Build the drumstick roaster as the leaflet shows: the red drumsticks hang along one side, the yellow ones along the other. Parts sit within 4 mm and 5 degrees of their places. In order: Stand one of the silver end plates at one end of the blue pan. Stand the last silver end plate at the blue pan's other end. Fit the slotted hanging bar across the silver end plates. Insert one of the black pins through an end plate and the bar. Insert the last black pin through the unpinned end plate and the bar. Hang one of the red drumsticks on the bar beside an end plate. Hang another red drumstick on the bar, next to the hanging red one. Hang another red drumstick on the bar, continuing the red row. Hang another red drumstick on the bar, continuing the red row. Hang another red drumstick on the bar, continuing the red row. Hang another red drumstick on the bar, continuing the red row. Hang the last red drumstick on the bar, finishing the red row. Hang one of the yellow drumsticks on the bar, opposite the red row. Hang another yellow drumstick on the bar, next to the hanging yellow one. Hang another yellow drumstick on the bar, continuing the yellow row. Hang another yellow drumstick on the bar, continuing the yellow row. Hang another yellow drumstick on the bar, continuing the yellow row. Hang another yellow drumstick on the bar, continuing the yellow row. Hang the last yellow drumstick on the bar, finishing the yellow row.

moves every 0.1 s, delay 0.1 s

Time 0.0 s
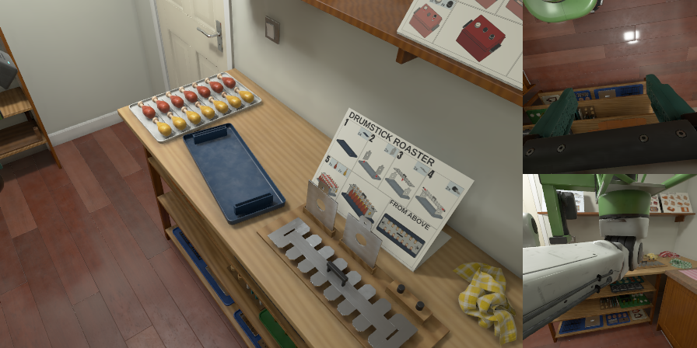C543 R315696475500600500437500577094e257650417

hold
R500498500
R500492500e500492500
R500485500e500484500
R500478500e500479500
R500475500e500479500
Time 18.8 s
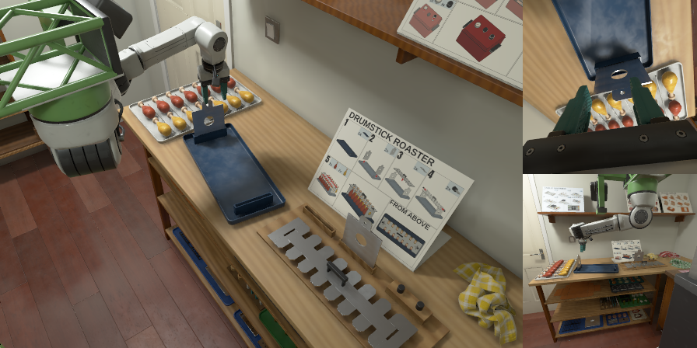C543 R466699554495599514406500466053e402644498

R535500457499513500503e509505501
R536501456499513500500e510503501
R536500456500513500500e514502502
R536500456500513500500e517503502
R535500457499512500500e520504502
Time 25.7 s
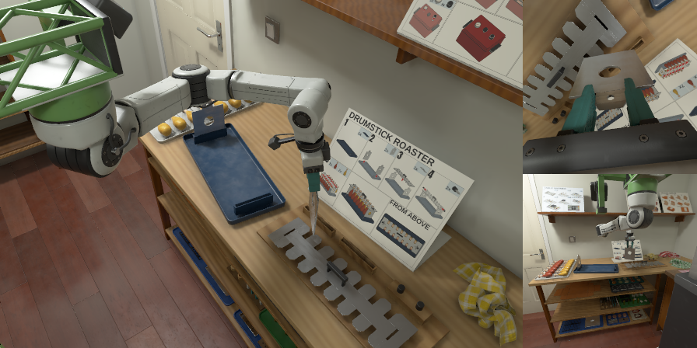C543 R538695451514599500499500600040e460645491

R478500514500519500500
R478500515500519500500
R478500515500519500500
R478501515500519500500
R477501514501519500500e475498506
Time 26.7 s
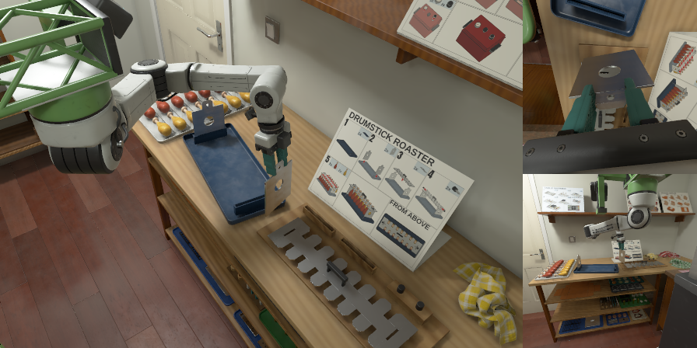C543 R514696467512599491565498576040e431646499

R479500515502519498500
R478501516502518497500
R476504517502517498500
R475507518502515498500e468500498
R478509515501510499500
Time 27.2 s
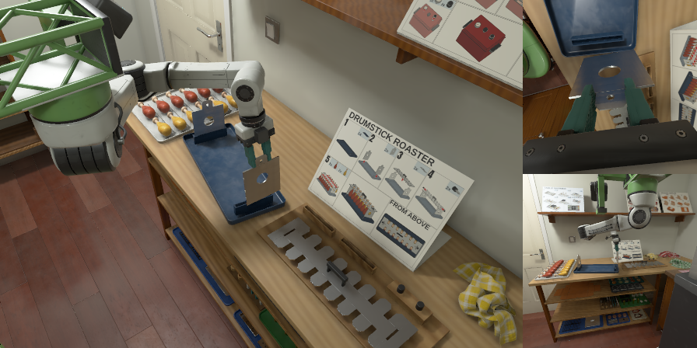C543 R502698476513599491586493550040e416647500

R484508511500505500500
R492505506500502500500
hold
hold
hold
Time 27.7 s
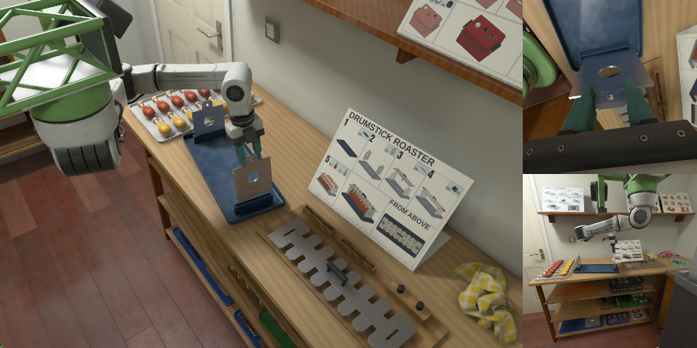C543 R497701480513599491590492544040e408648499

R499500499
R498502498500499500500
R498504497
R499504497
R499504499
R499505500
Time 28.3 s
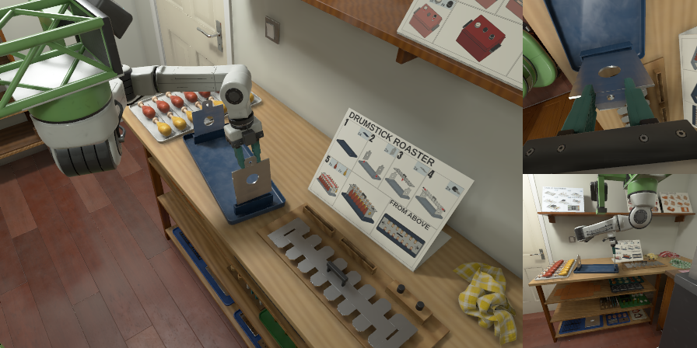C543 R496703479513599491589492544040e407649498

R498504499
R497502498
R497502498
R498504499
R499505499
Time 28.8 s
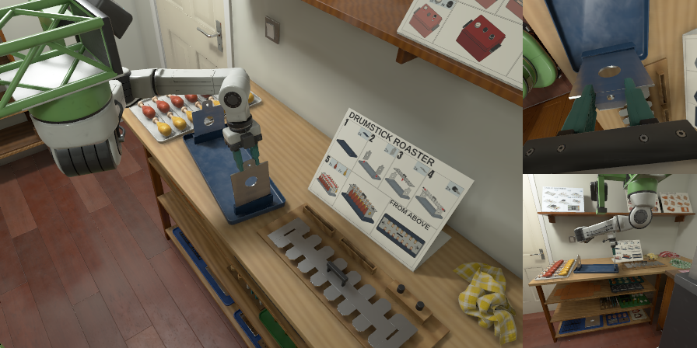C543 R495705479514599491589492544040e406651498

R500504500499500502500
R502504501
R502505501499500503500
R502504501499500502500
R502504501499500502500
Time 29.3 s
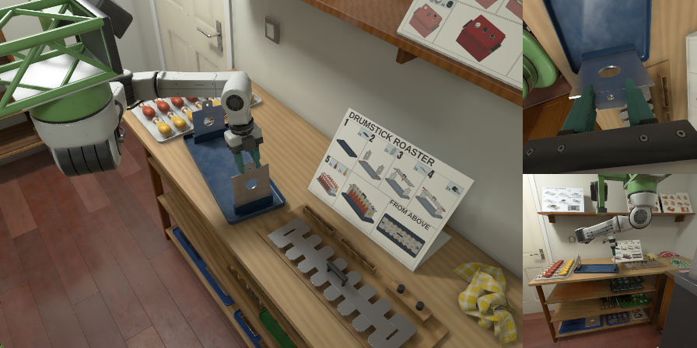C543 R496708479512599490589494544040e407652498

R502504501499500502500
R502504501499500502500
R502504501
R502504500499500501500
R502504500499500502500
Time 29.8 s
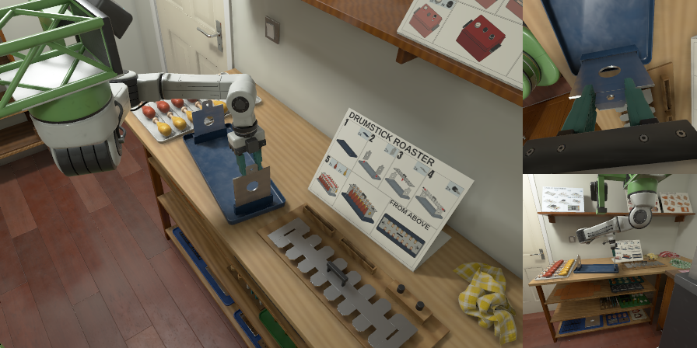C543 R497710480509599488590497544040e410653498

R502504501
R501505500
R500505500
R500504500
hold
